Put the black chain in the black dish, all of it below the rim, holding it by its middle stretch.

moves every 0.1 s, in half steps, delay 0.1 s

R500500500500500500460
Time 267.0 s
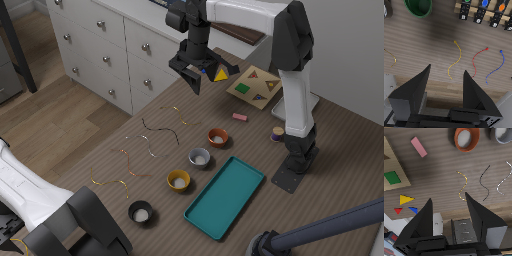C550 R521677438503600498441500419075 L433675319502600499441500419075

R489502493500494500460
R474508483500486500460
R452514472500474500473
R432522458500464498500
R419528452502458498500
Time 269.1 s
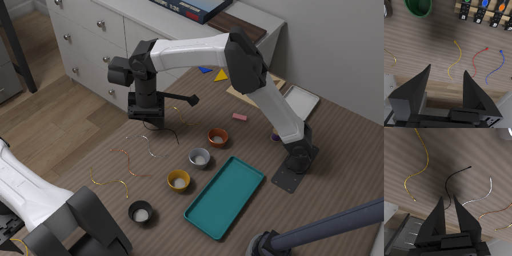C550 R490699419504600502505501400024 L433675319502600499441500419075

R496534502
R500526500
hold
R502518504
R502518504
hold
R502516502502498500476
R502518502
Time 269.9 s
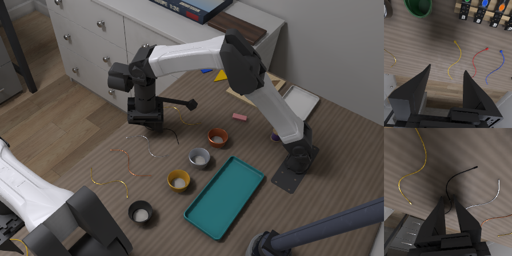C550 R489704420504600502507501400024 L433675319502600499441500419075

R501518508
R501518510502500498500
hold
hold
hold
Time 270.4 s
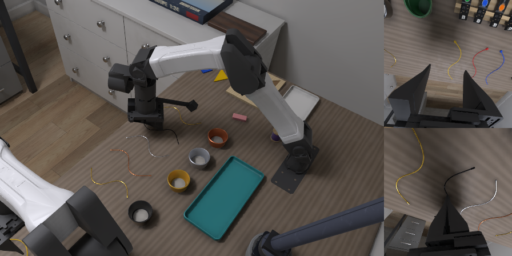C550 R489704419503600501508501400000 L433675319502600499441500419075

hold
hold
hold
hold
R501500508
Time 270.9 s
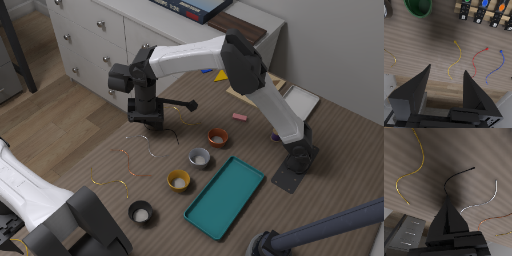C550 R489704419503600501508501400000 L433675319502600499441500419075

R501480508502500502500
R501452510503500506500
R501424508503500510500
R496394499502500516500
R492378483501500520500
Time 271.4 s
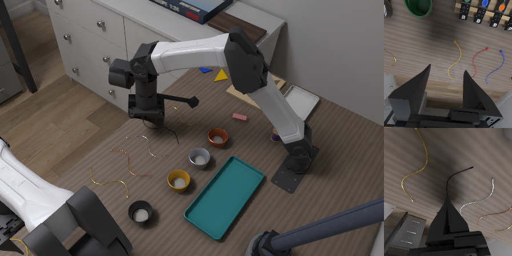C550 R490698419502600501507501400000 L433675319502600499441500419075

R491382459499500520500
R491400429498500516500
R489430399496500513500
R487454383495502511500
R486472375493502511500
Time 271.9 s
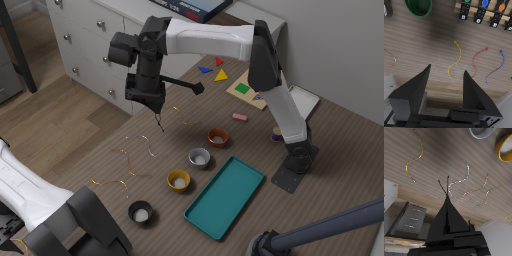C550 R487677409489599500507501400000 L433675319502600499441500419075

R487480373493502511500
R487486371495502511500
R489492368495502509500
R489494368495502507500
R489494370497502506500
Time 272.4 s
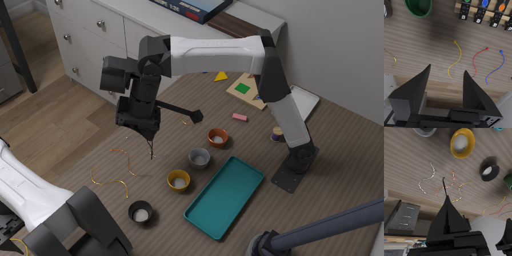C550 R484674382482598497506498400000 L433675319502600499441500419075

R486498377497502506500
R489504382
R491506400498500502500
R494504420498500502500
R496502442
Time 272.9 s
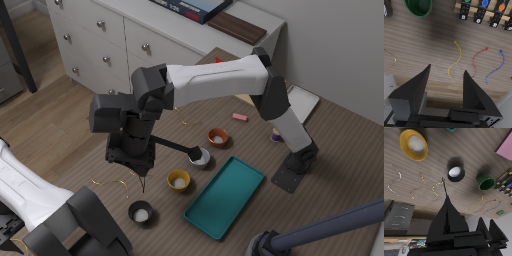C550 R482673356478597494505495400000 L433675319502600499441500419075

R497500460500500502500
R497500478
hold
hold
hold
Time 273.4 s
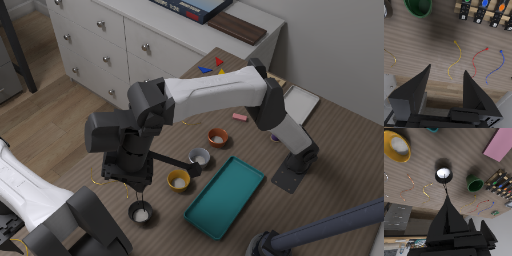C550 R481673348477597494505495400000 L433675319502600499441500419075

hold
hold
hold
hold
hold
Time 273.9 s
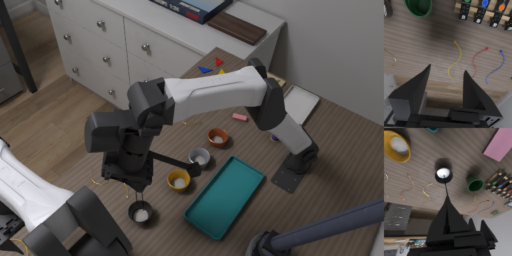C550 R481673348477597493506495400000 L433675319502600499441500419075

hold
hold
hold
hold
hold
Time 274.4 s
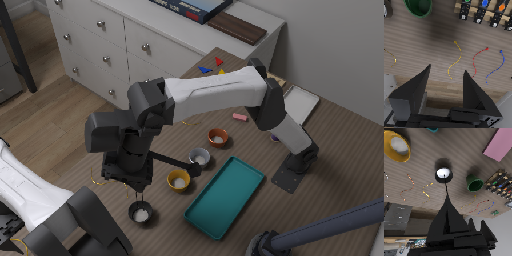C550 R481673348477597493506495400000 L433675319502600499441500419075

hold
hold
hold
hold
hold
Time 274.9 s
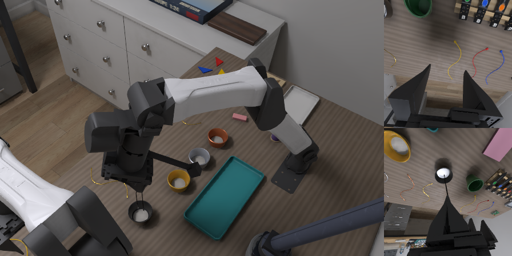C550 R481673348477597493506495400000 L433675319502600499441500419075

hold
hold
hold
hold
hold
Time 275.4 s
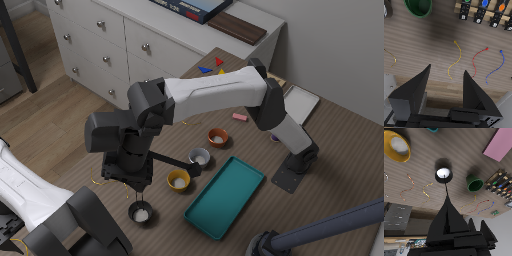C550 R481673348477597493506495400000 L433675319502600499441500419075

hold
hold
hold
hold
hold
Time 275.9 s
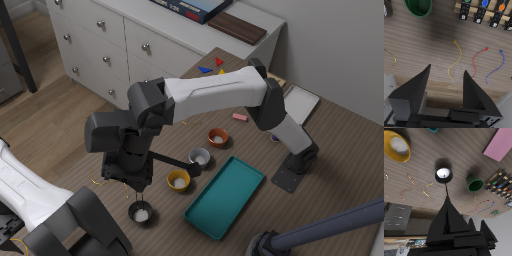C550 R481673348477597493506495400000 L433675319502600499441500419075

hold
hold
hold
hold
hold
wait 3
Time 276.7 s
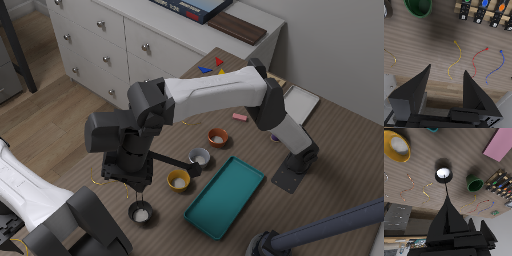C550 R481673348477597493506495400000 L433675319502600499441500419075

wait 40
R500504498
hold
hold
hold
hold
hold
hold
hold
hold
hold
hold
hold
hold
hold
hold
hold
hold
hold
hold
hold
hold
hold
hold
hold
hold
hold
hold
R498514500502502498500
R496528501503502494500
R498544498503500490500
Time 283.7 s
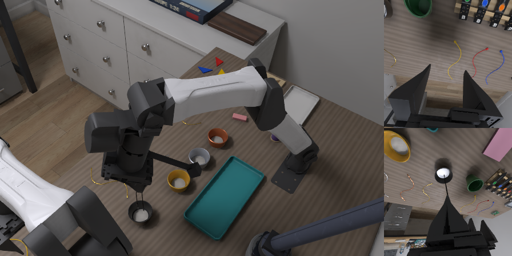C550 R481673349477597494505495400000 L433675319502600499441500419075

R498558500504500487500
R500564500504500487500
R500566500504500487500
R500568502502500488500
R498570502502500488500
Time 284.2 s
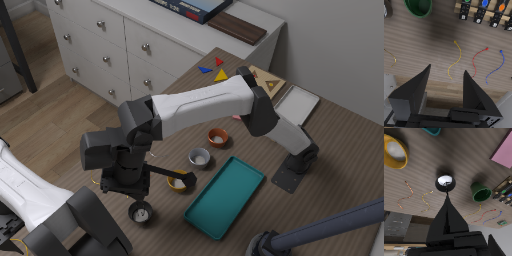C550 R481684348485599497505497400000 L433675319502600499441500419075

R502568502504500485500
R502564502504500487500
R502554502503500490500
R499540504501500492500
R500524500
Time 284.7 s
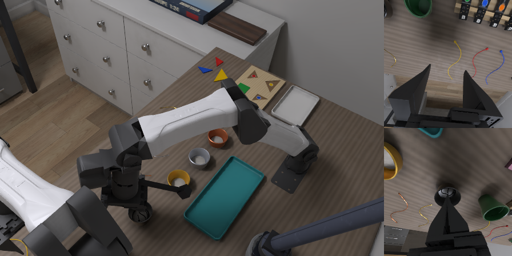C550 R481697349493600499505500400000 L433675319502600499441500419075

R500514500
hold
hold
hold
hold
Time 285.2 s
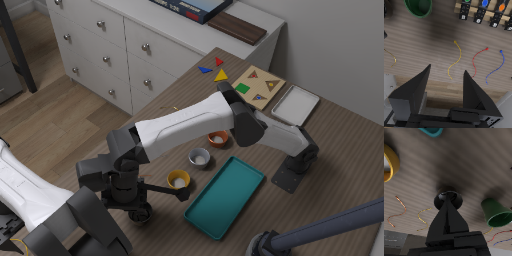C550 R481699349495600500505500400000 L433675319502600499441500419075

R500506500
hold
hold
hold
hold
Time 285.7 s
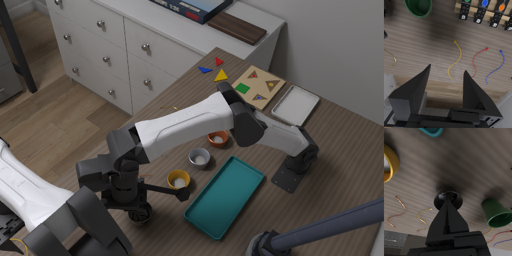C550 R481699349495600500505500400000 L433675319502600499441500419075

hold
hold
hold
hold
hold
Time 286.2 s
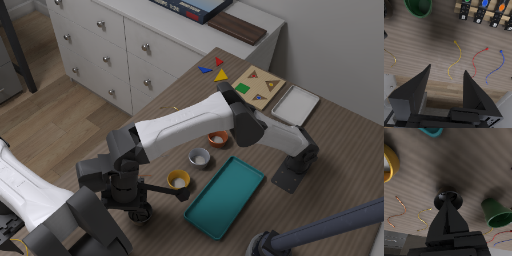C550 R481699349495600500505500400000 L433675319502600499441500419075

hold
hold
hold
hold
hold
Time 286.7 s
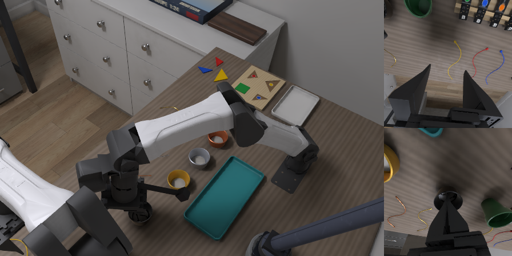C550 R481699349495600500505500400000 L433675319502600499441500419075

hold
hold
hold
hold
hold
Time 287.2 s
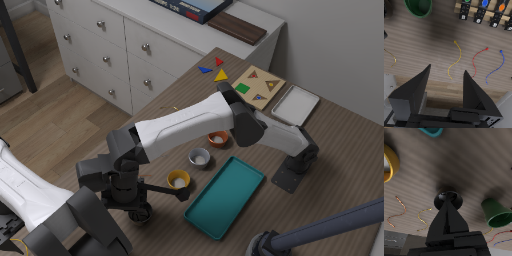C550 R481699349495600500505500400000 L433675319502600499441500419075

hold
hold
hold
hold
hold
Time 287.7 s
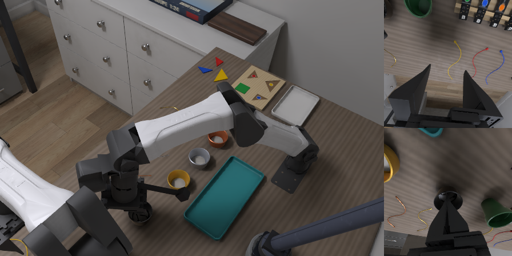C550 R481699349495600500505500400000 L433675319502600499441500419075

hold
hold
hold
hold
hold
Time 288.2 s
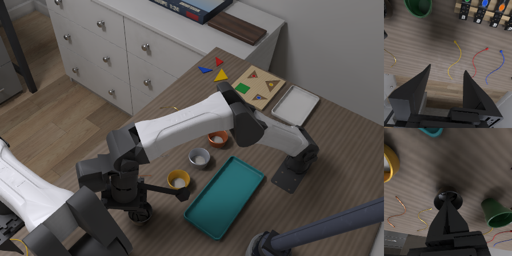C550 R481699349495600500505500400000 L433675319502600499441500419075

hold
hold
hold
hold
hold
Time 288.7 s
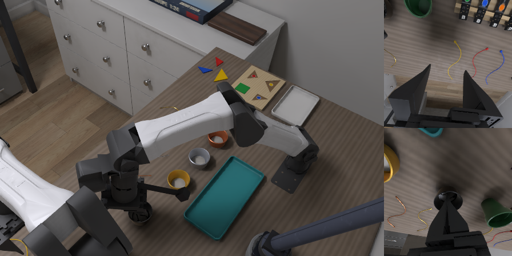C550 R481699349495600500505500400000 L433675319502600499441500419075

hold
hold
hold
R500506500500500500519
hold
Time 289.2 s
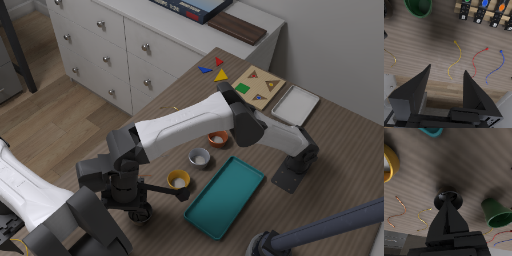C550 R481699349495600500505500400000 L433675319502600499441500419075

hold
R500502502
R500496500
R500482500498500500500
R502460504498500502500
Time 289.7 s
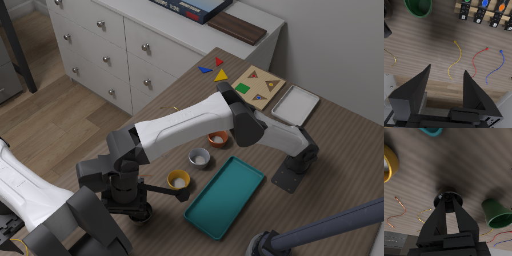C550 R481700348495600500505500400019 L433675319502600499441500419075

R508432503497500504500
R519406508497500506500
R532392512495500511500
R541398517495500511500
R545422518497500508500
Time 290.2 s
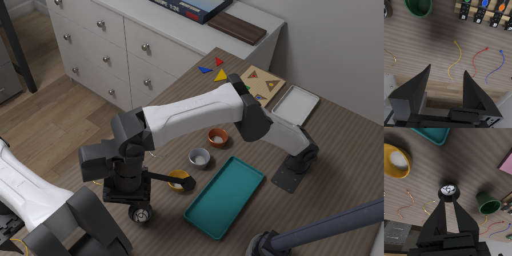C550 R484687350492600498505499400019 L433675319502600499441500419075

R540452515
R528478511500500500500
hold
hold
hold
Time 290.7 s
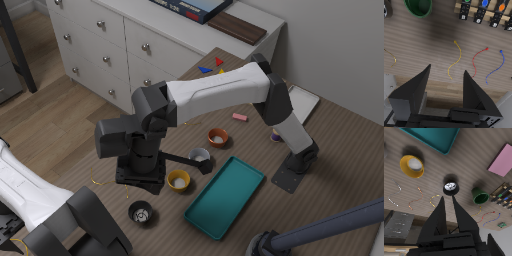C550 R490676353488599497505498400019 L433675319502600499441500419075

R502494502
hold
hold
hold
hold
